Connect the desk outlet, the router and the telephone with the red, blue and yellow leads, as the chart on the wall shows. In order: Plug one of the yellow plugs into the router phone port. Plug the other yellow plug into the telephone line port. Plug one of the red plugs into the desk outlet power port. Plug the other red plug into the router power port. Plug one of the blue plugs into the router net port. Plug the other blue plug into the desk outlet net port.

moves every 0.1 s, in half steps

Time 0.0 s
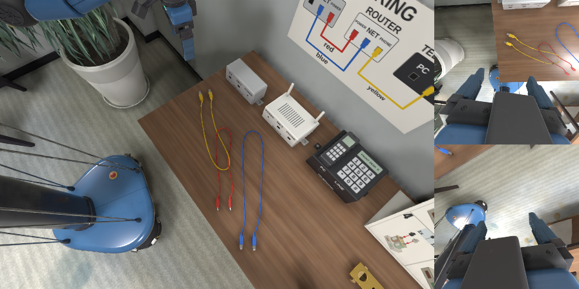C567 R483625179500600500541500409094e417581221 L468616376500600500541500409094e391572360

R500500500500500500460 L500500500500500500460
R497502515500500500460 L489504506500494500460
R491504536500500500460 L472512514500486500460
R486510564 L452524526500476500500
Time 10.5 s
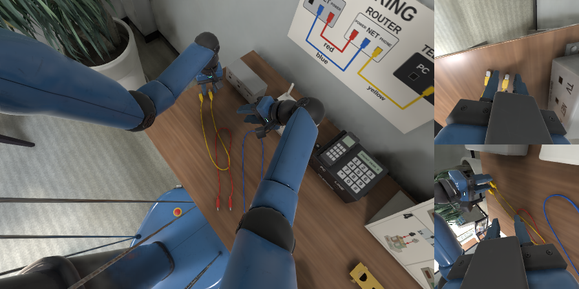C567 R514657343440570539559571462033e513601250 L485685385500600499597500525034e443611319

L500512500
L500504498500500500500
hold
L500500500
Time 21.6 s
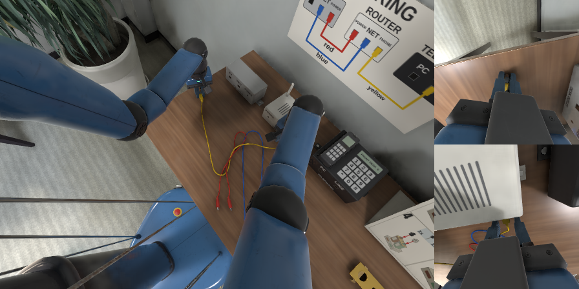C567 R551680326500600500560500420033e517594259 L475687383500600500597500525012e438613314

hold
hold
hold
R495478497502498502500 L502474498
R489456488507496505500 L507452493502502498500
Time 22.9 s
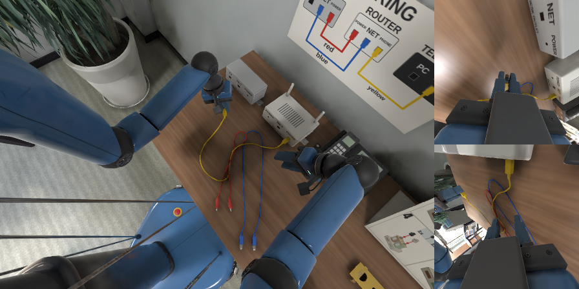C567 R542663305446575538562566457033e515610229 L502673355530595498595470493012e431617298

R491492477512490518500 L574494422497526474500
R496498493505496507500 L574492422495526473500
L574492422495526473500
L574492420493526475500
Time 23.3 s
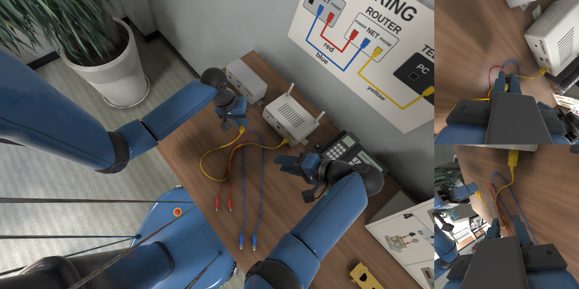C567 R541663303441571539560571462033e516610228 L518672338546588488585453476012e430617295

L574492418491526475500
L574492420491526475500
L572492421489526476500
L570490421489526478500
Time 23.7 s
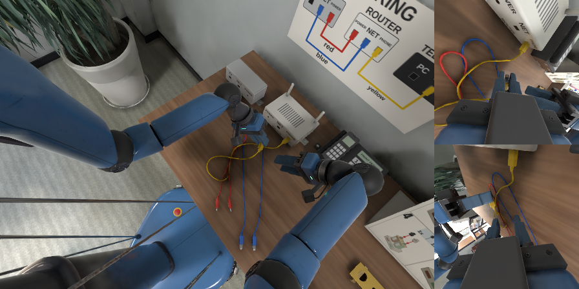C567 R541663303441571539560571462033e516610228 L534670320556578471569437465012e432617296

L560492433490522482500
R500498500 L545494450491516485500
L525496473494510491500
hold
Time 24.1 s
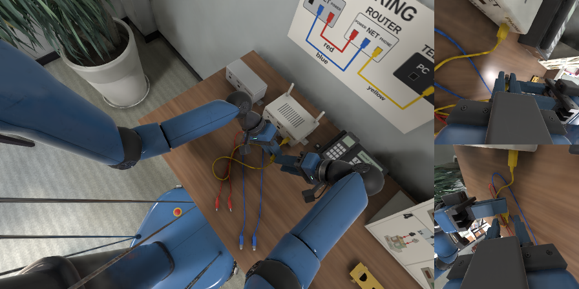C567 R541663303441571539560571462033e516610228 L542669311559571462559429461012e437616297

L502500500
L500500500
hold
hold
R489512506
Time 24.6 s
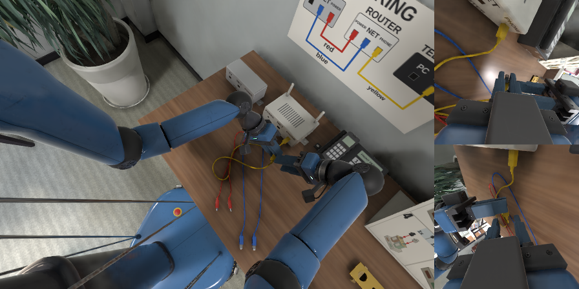C567 R541663303441571539560571462033e516610228 L542669311559571462559429461012e437616298

R478524514
R474526515
R480522514500500500467
R487514509
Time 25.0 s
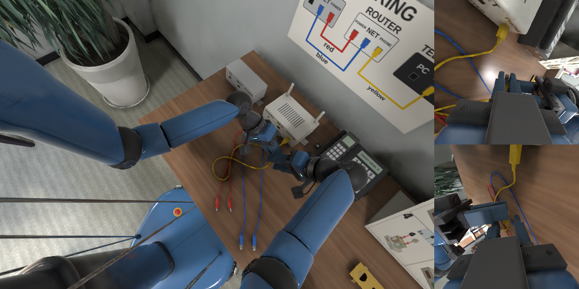C567 R536669306441571539560571462033e515610229 L542669311559571462559429461012e437616298

hold
hold
R500500498
hold
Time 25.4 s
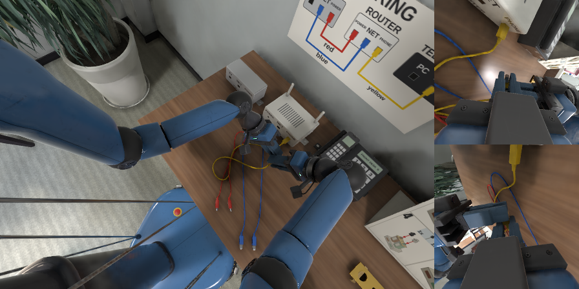C567 R536669306441571539560571462014e515610229 L542669311559571462559429461012e437616298

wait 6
R498498498
hold
hold
L500500500500500500521
hold
hold
hold
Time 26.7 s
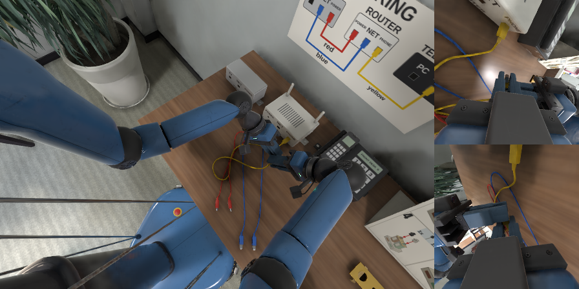C567 R536669306441571539559571461014e515610229 L542669311559571461559429461012e437616298

hold
hold
hold
L500500500
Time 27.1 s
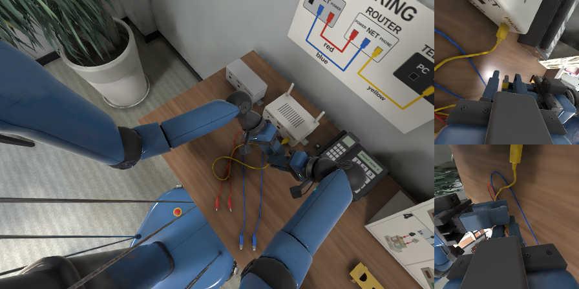C567 R536669306441571539560571462014e515610229 L542669311559571461559429461033e437616298

L498496502
L486482511
R504500497498502498500 L471468516502504502500
R518502486492506491500 L451468508511522512500
